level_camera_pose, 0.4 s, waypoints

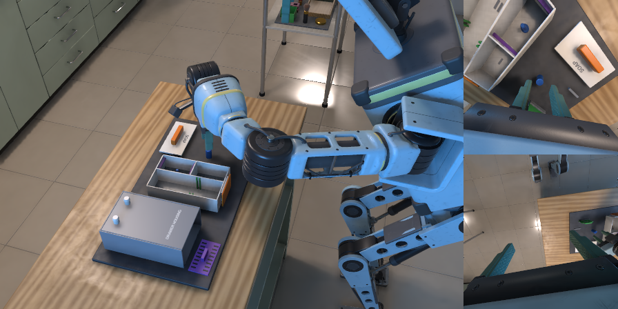R 147 645 1239, 0 100 0, -20 0 -98, 110. L -78 907 989, -1 100 -1, -26 1 97, 37. Base. Camera 981, -1 70 72, 100 1 0
R537661560500600500480500402110 L480727497499600499474501597037 B500500500

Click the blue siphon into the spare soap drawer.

L481737497499600499475501597037
